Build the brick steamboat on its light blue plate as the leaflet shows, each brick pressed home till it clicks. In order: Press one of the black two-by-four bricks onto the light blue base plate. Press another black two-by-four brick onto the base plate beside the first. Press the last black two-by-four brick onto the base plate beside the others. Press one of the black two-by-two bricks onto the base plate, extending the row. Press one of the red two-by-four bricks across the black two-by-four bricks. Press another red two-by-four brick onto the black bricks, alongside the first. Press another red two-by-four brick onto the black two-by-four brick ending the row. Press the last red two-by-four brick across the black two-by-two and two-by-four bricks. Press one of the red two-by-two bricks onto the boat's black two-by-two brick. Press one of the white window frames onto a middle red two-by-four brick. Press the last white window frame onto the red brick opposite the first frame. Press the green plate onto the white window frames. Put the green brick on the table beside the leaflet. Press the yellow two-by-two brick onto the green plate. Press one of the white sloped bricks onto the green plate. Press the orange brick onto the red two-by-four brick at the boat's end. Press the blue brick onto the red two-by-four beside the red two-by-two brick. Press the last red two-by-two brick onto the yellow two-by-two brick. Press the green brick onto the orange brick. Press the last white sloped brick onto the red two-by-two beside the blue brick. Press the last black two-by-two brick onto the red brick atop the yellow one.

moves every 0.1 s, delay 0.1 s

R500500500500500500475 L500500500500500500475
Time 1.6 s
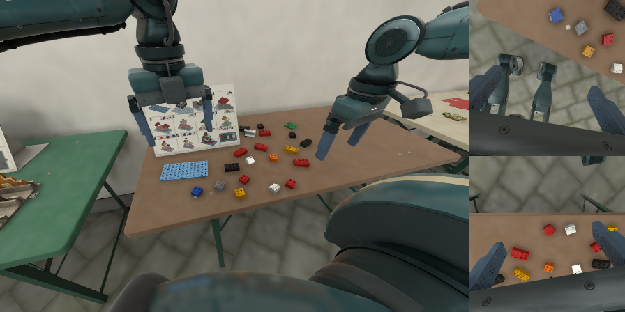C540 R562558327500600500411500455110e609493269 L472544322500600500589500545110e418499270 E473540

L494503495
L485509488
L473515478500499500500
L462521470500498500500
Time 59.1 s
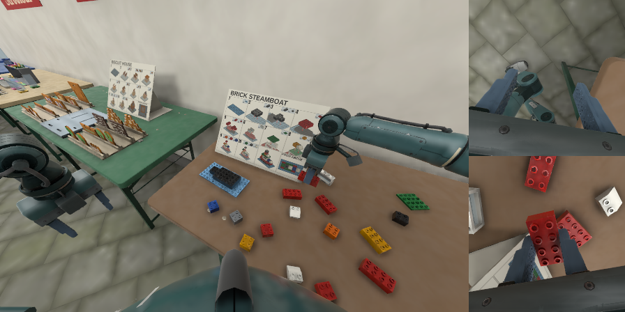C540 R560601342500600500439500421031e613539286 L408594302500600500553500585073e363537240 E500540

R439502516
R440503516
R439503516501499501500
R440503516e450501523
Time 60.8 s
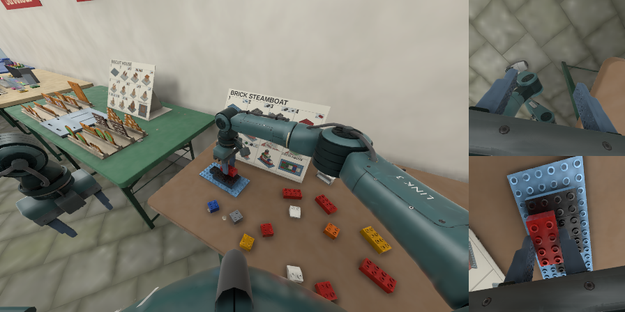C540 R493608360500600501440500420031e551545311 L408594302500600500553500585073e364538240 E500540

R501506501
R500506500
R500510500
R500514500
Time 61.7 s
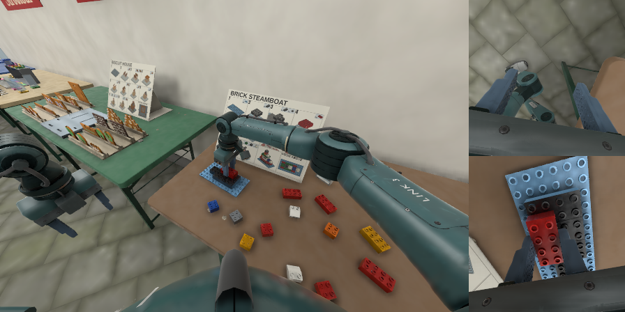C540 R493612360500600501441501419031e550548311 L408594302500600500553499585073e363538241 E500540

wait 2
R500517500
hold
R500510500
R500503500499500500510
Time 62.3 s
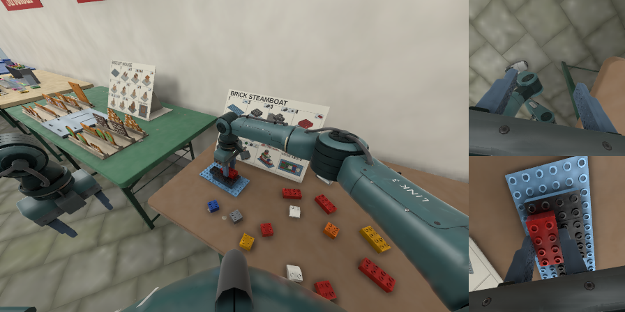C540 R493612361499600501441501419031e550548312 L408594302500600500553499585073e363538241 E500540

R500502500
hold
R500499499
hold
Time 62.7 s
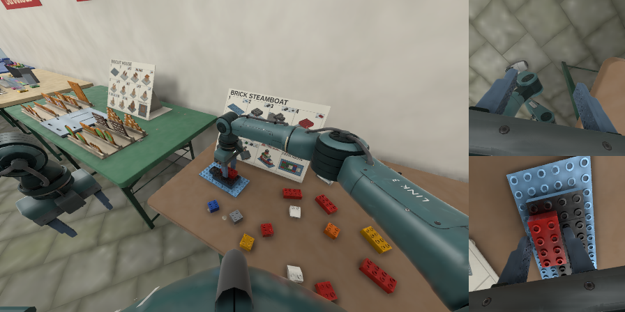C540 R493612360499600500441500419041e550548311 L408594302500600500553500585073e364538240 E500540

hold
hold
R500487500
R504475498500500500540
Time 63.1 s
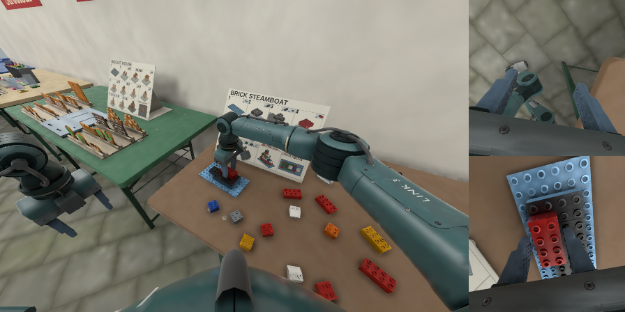C540 R493612360500600500441500419041e551548311 L408594302500600500553500585073e364538240 E500540

R518471493500502500540e525482503
R535475487500507500540
R548489482500519500536
R553503480499529500500
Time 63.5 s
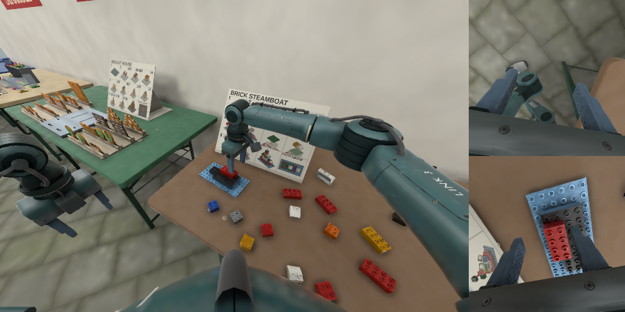C540 R504601356500600501435501424063e561542311 L408594302501600500553500585073e364538240 E500540

R554510479499535500500
R554511479499537500500e554503481
R555511479499537500500e549501479
R554510480499535500500
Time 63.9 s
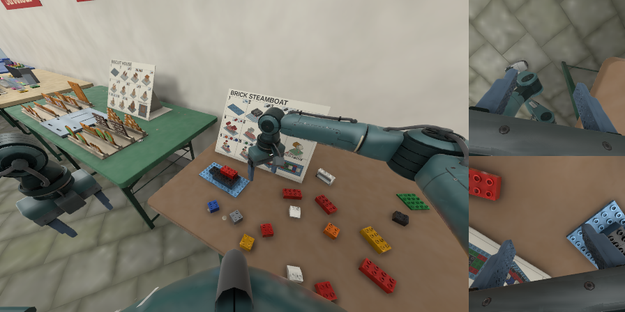C540 R527604347500600501406500467085e586543305 L408594302501600500553500585073e364538240 E500540

R553511480499531500500
R549511481499525500500
R535514486499514500500
R519515493500505500500
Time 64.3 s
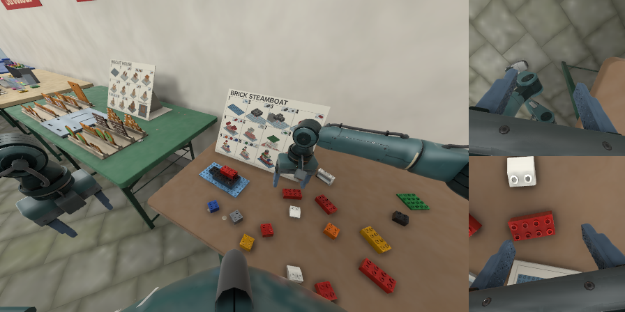C540 R548609339499600500400499508085e606545293 L408594302500600500553500585073e363538240 E500540

R508511497
hold
hold
hold
R500507501
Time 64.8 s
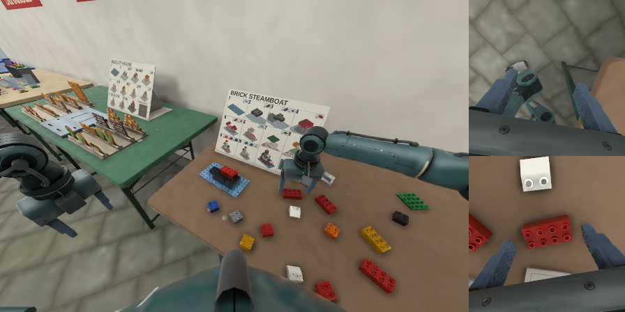C540 R552612337499600500401499510085e609546289 L408594302500600500553500585073e364538240 E500540

R500513501
R500514500
R500511500
R499507500
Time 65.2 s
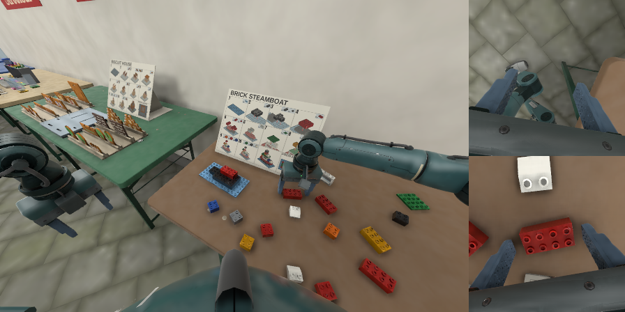C540 R552616337500600500400500510085e609548289 L408594302500600500553500585073e364538240 E500540

hold
hold
R500500500500500500467
hold
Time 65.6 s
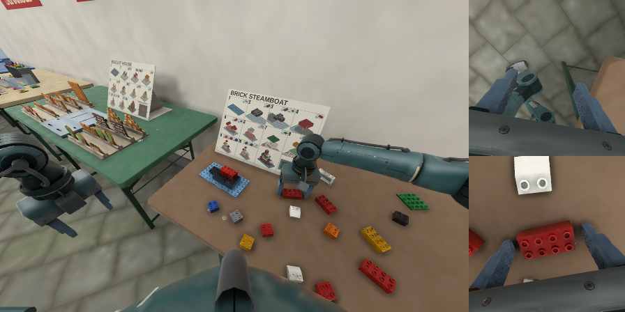C540 R551618337500600500400500510085e608549290 L408594302500600500553500585073e364538240 E500540

hold
hold
hold
hold
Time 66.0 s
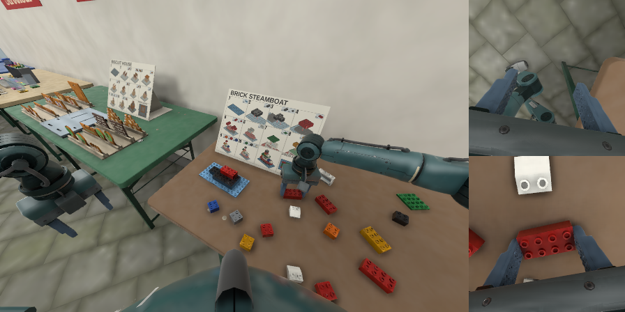C540 R551618337500600500400500510063e608549290 L408594302500600500553500585073e364538240 E500540

hold
hold
R494490502e496493505
R485481504500501500500
R467480507500505500500
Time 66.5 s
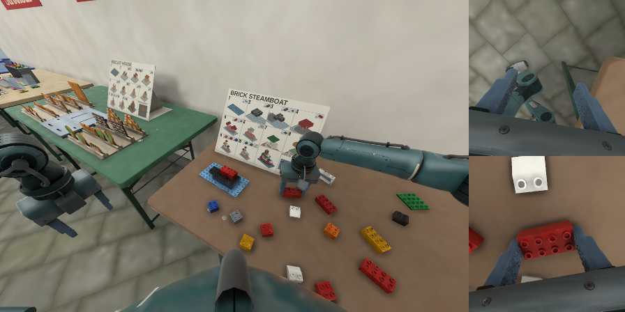C540 R549615338499600500401499510063e608548290 L408594302500600500553500585073e363538240 E500540

R452484510499511500500
R444484513500515500500
R443484513500517500500e455495526
R442484513501519500500e451492524
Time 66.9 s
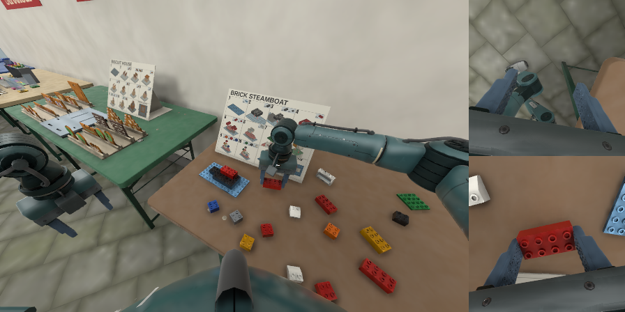C540 R529608343500600500404500527063e595546300 L408594302500600500553500585073e364538240 E500540

R442485513500519500500
R441484513500518501500
R443486513501517501500
R446497512501512500500
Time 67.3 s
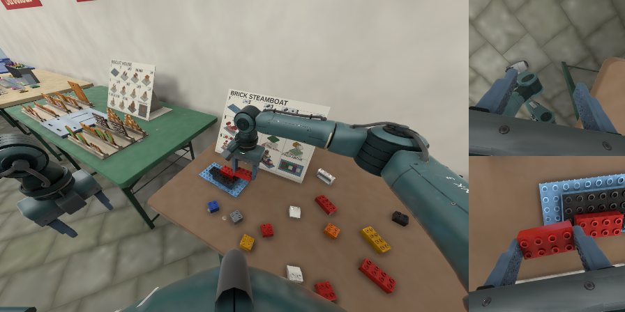C540 R504602348500600500415500552063e572544309 L408594302500600500553500585073e364538240 E500540

R454511510501506500500
R471521507
R489524503
R499516501e499505499
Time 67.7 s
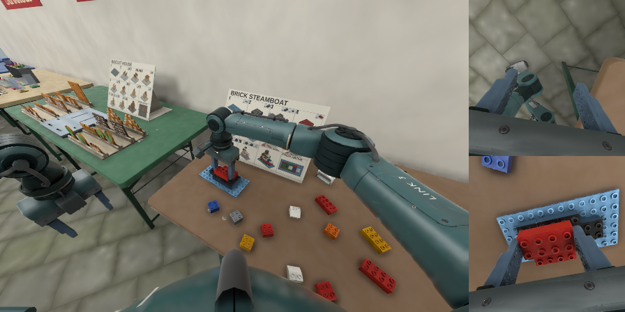C540 R488606352500600500420500560063e552546311 L408594302500600500553500585073e364538240 E500540

hold
hold
hold
R502502502499500500500
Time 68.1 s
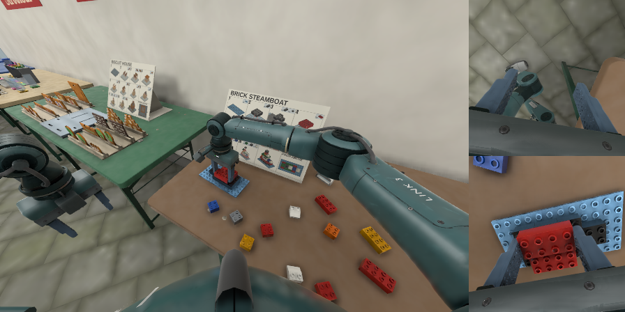C540 R488609352500600501420499559063e551547311 L408594302500600500553500585073e364538240 E500540

R502503504
R501504503499500500500
R500503501
R500503500
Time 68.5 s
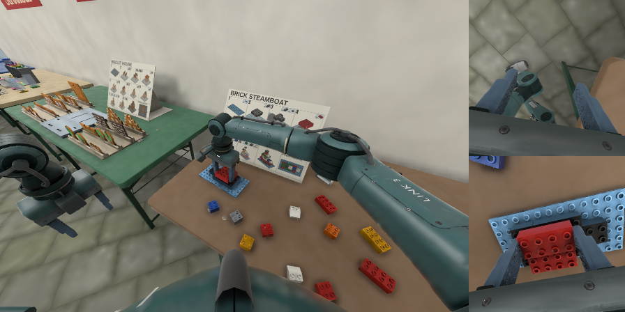C540 R488610353500600500420500559063e551548311 L408594302500600500553500585073e364538240 E500540

R500505500
R500511500
R500515501
R500516501
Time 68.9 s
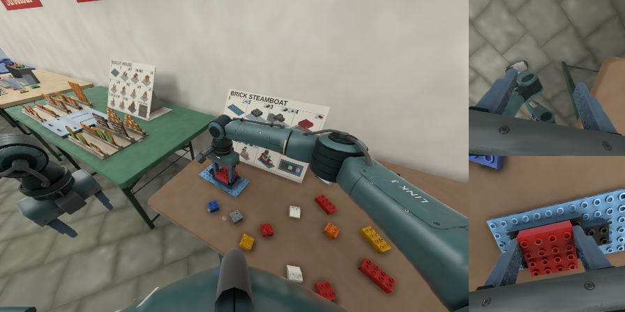C540 R488612353499600500420500559063e550549311 L408594302500600500553499585073e363538241 E500540

R500514501
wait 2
R500515501
R500514501
R500508501
R500501501500500500510
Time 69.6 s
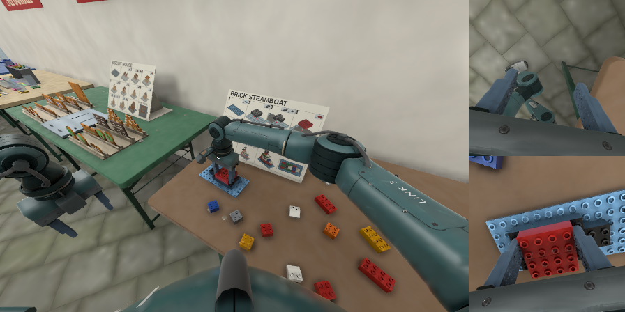C540 R488612354500600500419500559063e549549311 L408594302500600500553499585073e363538241 E500540

R500500500
R500499500
hold
hold
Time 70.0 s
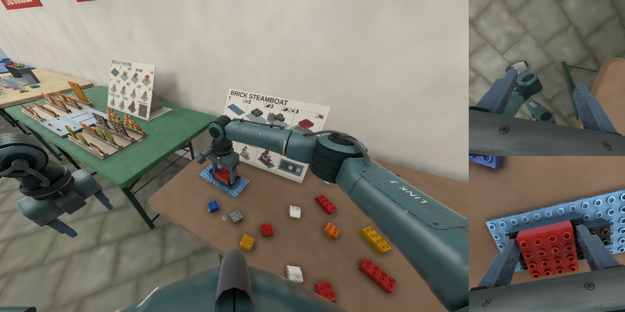C540 R488612353500600500420500559073e550549311 L408594302500600500553500585073e364538240 E500540

hold
R501487499
R505474498500500500512
R521469495500501500500e526482503
R538474490500502500500e544484501
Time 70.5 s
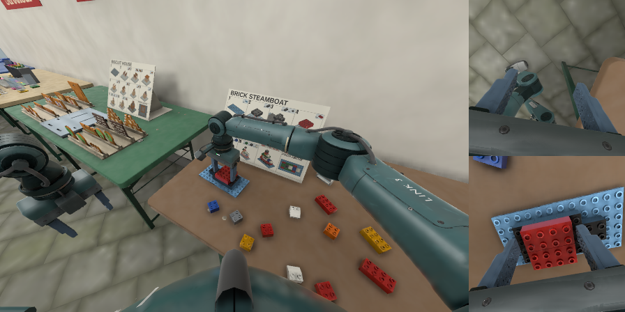C540 R489607353500600500420500559077e552547311 L408594302500600500553500585073e364538240 E500540

R551487486500505500500e558493495
R558500483500509500500e561500490
R560507482499512500500
R561508483499514500500
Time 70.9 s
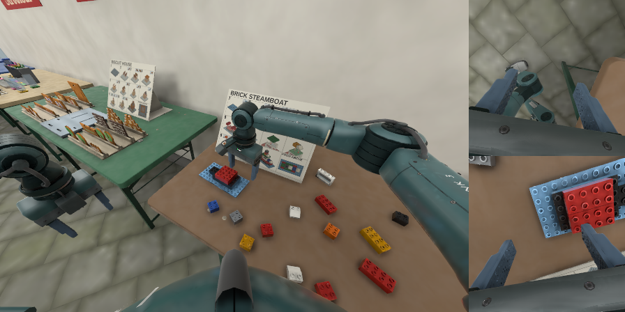C540 R509600347500600501424499565085e574543309 L408594302501600500553500585073e364538240 E500540

R562509483499515500500
R561509482499514499500
R561508482500514499500e549499467
R560508483500514500500e544497465
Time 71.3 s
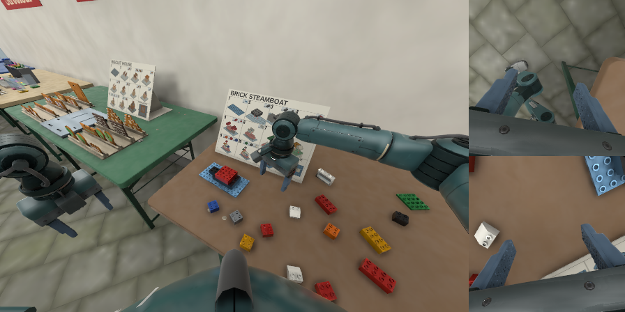C540 R535604340499600500439500579085e598545298 L408594302501600500553500585073e363538240 E500540

R561508483499514500500
R560508483499513500500
R558508483500511500500
R553508485500508499500
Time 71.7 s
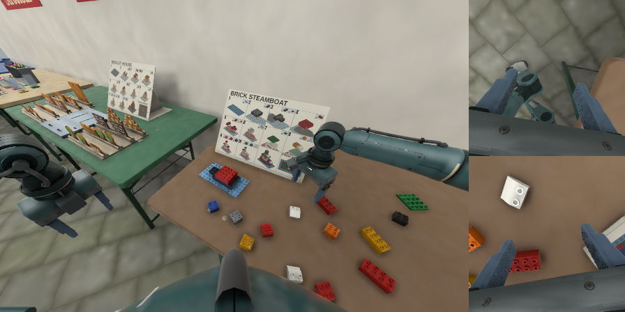C540 R561607332499600500457500590085e617545281 L408595302501600500553500585073e364538240 E500540

R539512489
R523514494500501500500
R510510498
R503504499
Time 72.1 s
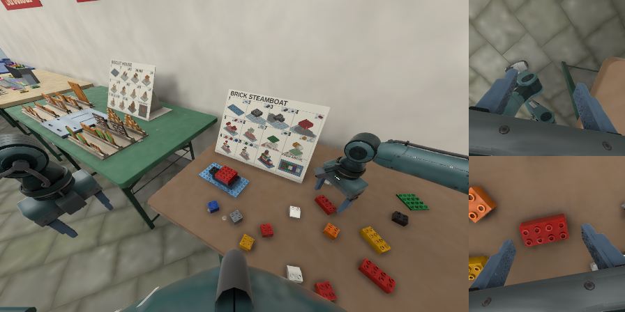C540 R578612327500600500464500593085e625545269 L408595302500600500553500585073e364538240 E500540

hold
hold
R499511501
R499520501500501500468
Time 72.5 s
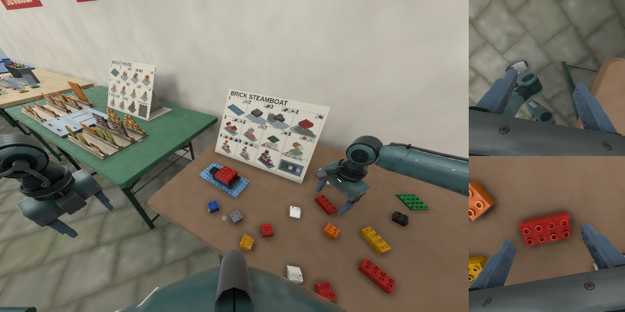C540 R579613327500600500464500593085e625545268 L408595302500600500553500585073e364538240 E500540

R499515500
R500505500
hold
hold
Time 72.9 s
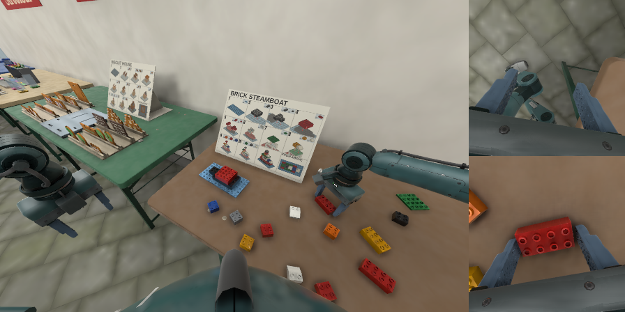C540 R579619327500600500465500593067e624547269 L408595302500600500553500585073e364538240 E500540

hold
hold
hold
R492491502
R482483505500497500500e493494514
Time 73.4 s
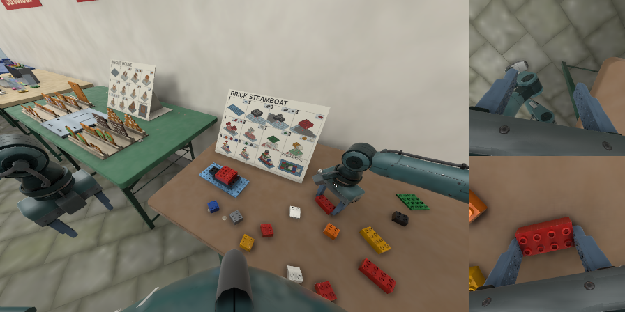C540 R579618327500600500465500594063e624547269 L408595302500600500553500585073e364538240 E500540

R467485509500487500500
R456491512500476500500 L500500500
R456495512500468500500
R460495512500464500500
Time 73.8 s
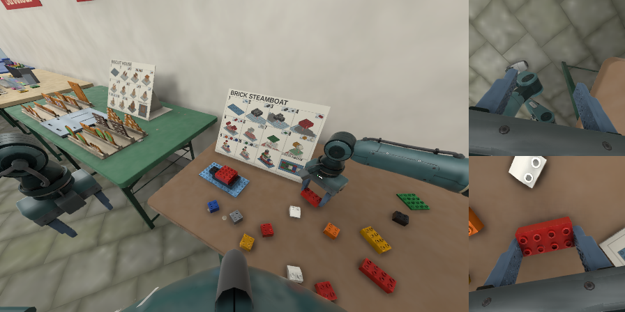C540 R563612331500600500442500582063e619546278 L408594302500600500553500585073e364538240 E500540

R462495511500462500500
R462495510500462500500e475497526
R463496510500463500500e473496525
R463496510500462500500
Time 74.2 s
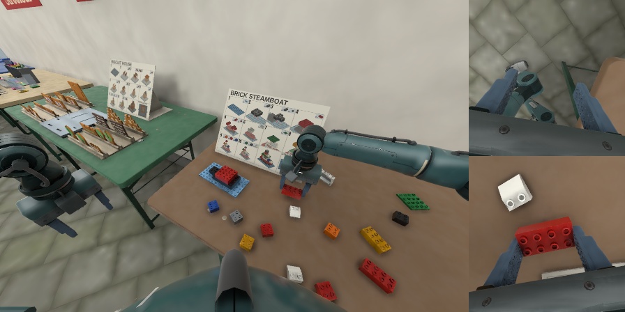C540 R547610336500600500408500539063e609546290 L408594302500600500553500585073e364538240 E500540

R463496510500462501500
R463495510500463501500
R463495511500463500500
R463495511501462500500
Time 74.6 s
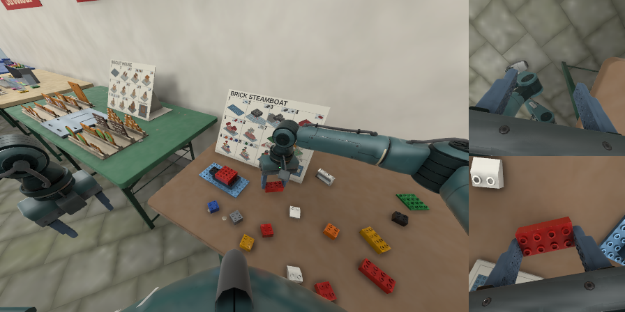C540 R531609340500600499401499484063e596546299 L408595302500600500553500585073e364538240 E500540

R462495510500462500500e467494516
R462495510500463500500
R457495512500467500500
R454496512500472501500
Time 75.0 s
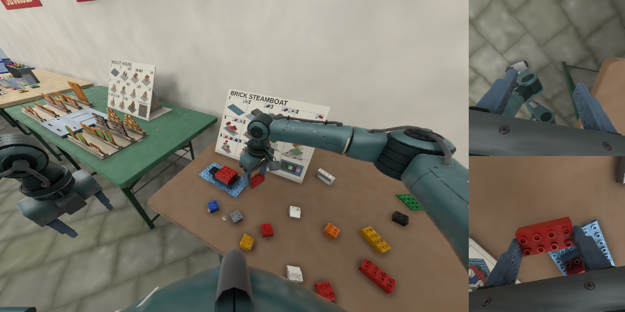C540 R514607345500600499425499434063e581544307 L408594302500600500553500585073e364538240 E500540

R464503510500483500500
R479511506
R491510503
R497504501501500501500
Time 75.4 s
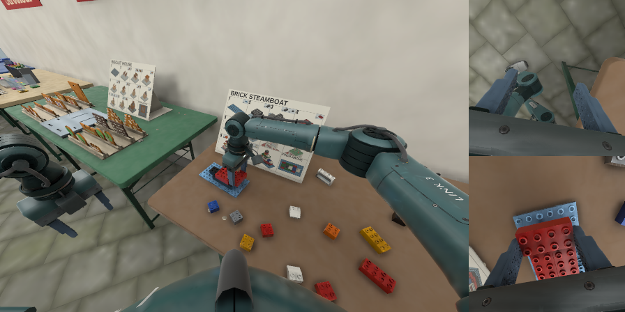C540 R501609349501600498440499420063e565546311 L408594302500600500553500585073e364538240 E500540

hold
R501500500
hold
R498502501
R495504503
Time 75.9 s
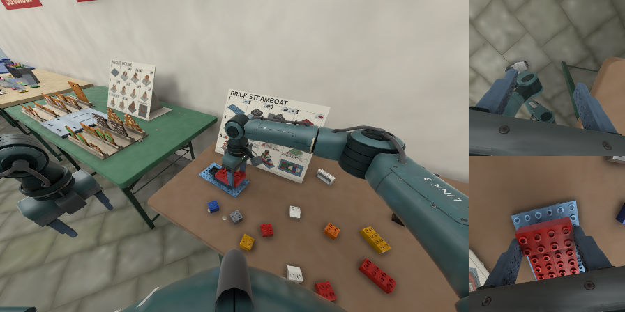C540 R501609349500600499440499420063e565546310 L408594302500600500553500585073e364538240 E500540

R496504502
R498503501
R499503500
R499505500
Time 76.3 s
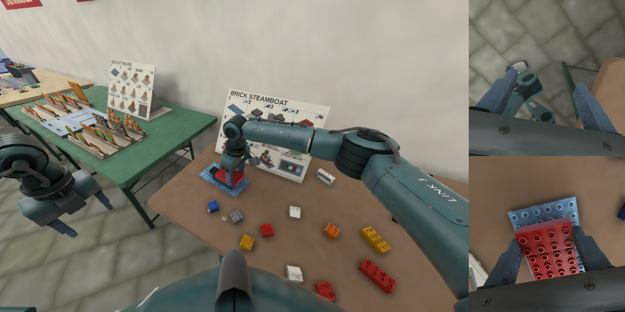C540 R499611350500600499440499420063e563547311 L408594302500600500553500585073e364538240 E500540

R500509500
R500512500
hold
R500510500
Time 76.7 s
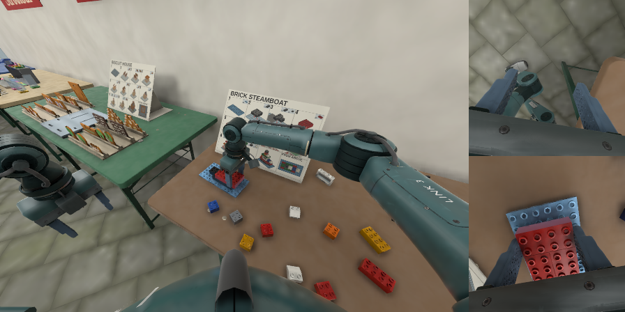C540 R499612350500600500440500420063e563548311 L408594302500600500553500585073e363538241 E500540

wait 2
R500505500
R500501500499500500510
R500500500
R500499500500500500500
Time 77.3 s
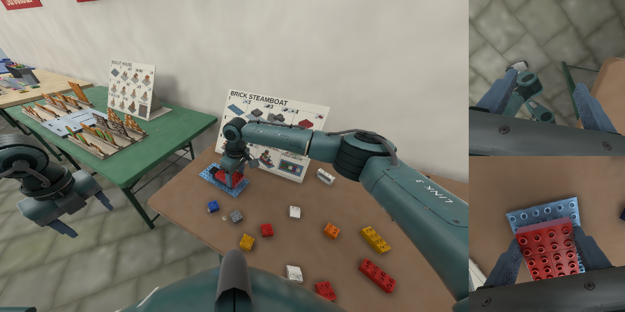C540 R499612350500600499440499420067e563548311 L408595302500600500553500585073e364538240 E500540

hold
hold
hold
R503487498e505489501
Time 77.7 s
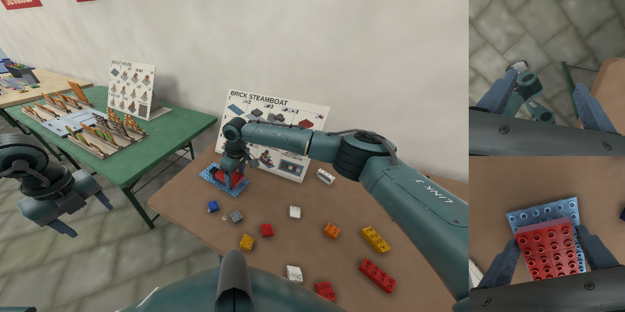C540 R499612350500600499440499420073e563548310 L408594302500600500553500585073e364538240 E500540

R509476493500500500512
R524477481500498500500
R538487470500495501500
R547496464501488502500
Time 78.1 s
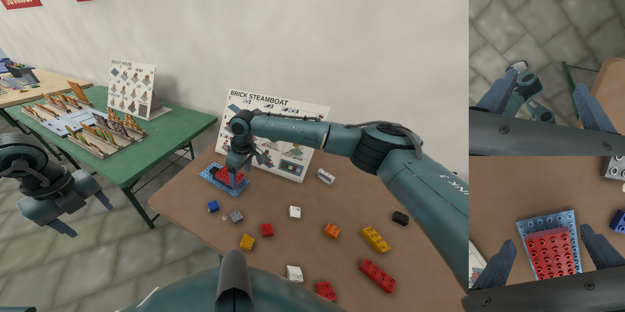C540 R506604344500600499442499419085e570543310 L408594302501600500553500585073e364538240 E500540

R550501460502480503500
R549504459502475504500e561498469
R550505459501473504500
R550505459500473504500
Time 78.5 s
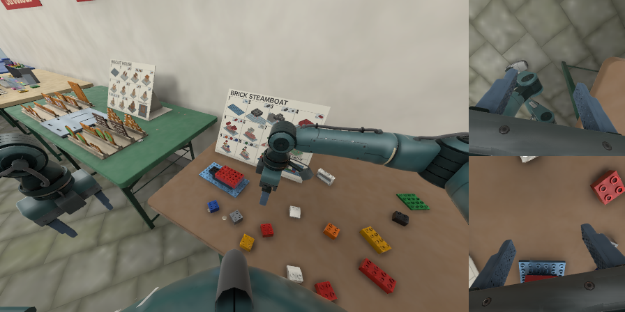C540 R527604327494600502468500405085e596543300 L408594302501600500553500585073e364538240 E500540

R549505459500472505500
R549504459500472505500
R550504458499472505500
R549504458499472504500
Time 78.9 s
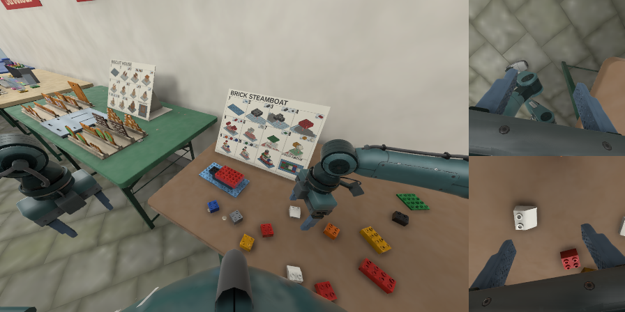C540 R548606310487599499509500400085e619543278 L408594302501600500553500585073e363538240 E500540

R549504458499472504500
R550504458498473505500
R550504458497474504500
R549504459498479503500
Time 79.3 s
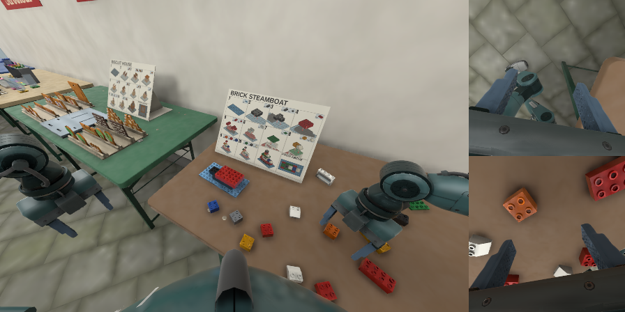C540 R569607292482598491547501412085e632541248 L408594302501600500553500585073e363538240 E500540

R546505462498486502500
R533509473499493501500
R520513484
R509510494e499502493
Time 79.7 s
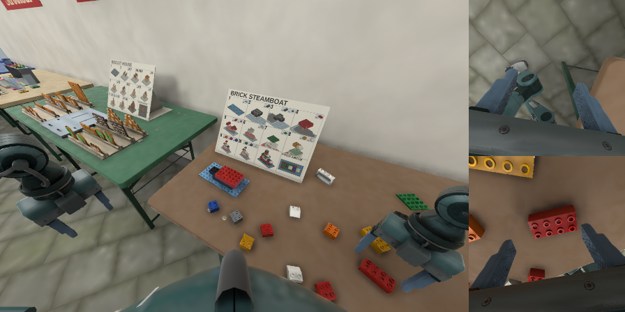C540 R586610278481597486562501421085e632535224 L408594302500600500553500585073e364538240 E500540

R503504499
hold
hold
R500500500
R500502500
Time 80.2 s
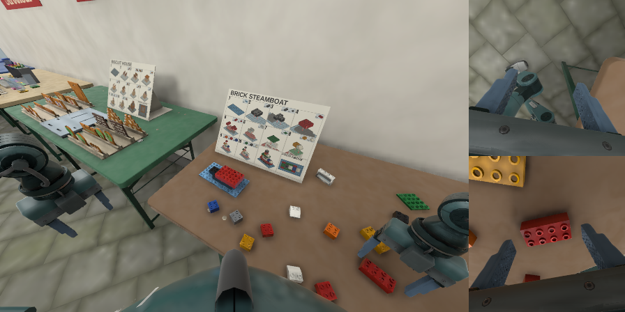C540 R587612277481597486562500421085e632536222 L408594302500600500553500585073e364538240 E500540

R500510499
R500517499
R500513500
R500505500
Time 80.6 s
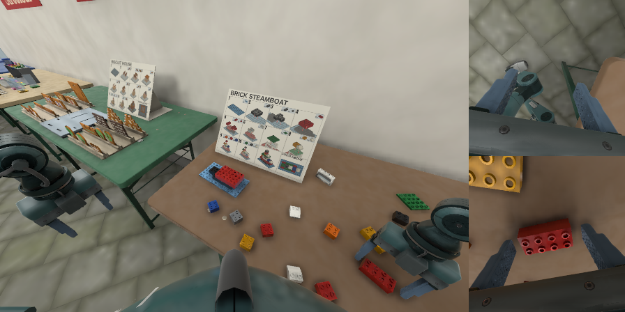C540 R587617276481597485562500422085e632536223 L408594302500600500553500585073e364538240 E500540

hold
R500500500500501499468
hold
R500500500500500500500
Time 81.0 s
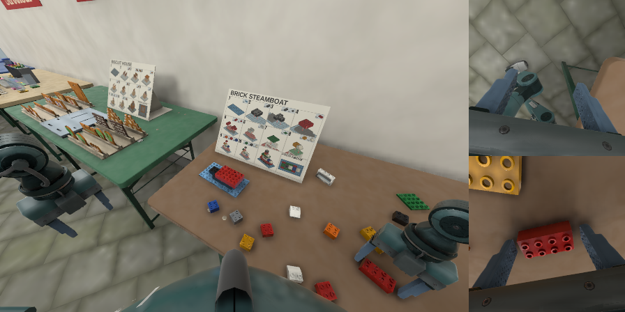C540 R587617276482597486561500421077e632536224 L408594302500600500553500585073e364538240 E500540

hold
hold
hold
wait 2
R497488503
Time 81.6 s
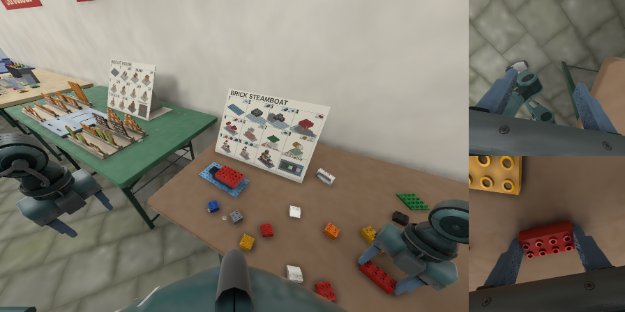C540 R587617276482597486562500421063e632536224 L408594302500600500553500585073e364538240 E500540

R491476508
R475477520500502500500
R460484531500504500500
R453490538499510500500
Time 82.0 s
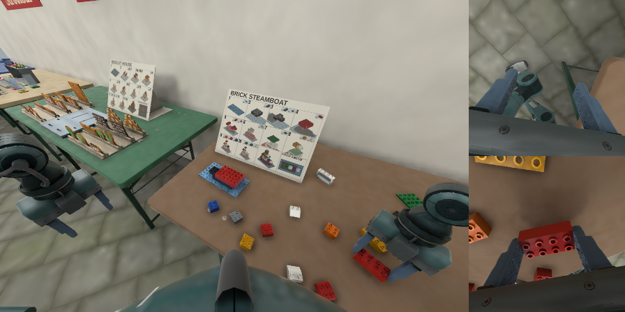C540 R580609282481597486560500420063e633537228 L408594302500600500553500585073e364538240 E500540

R450492541500516500500
R449493541501520501500e486507563
R449493541501522501500e480504561
R450494541500523500500e476503559
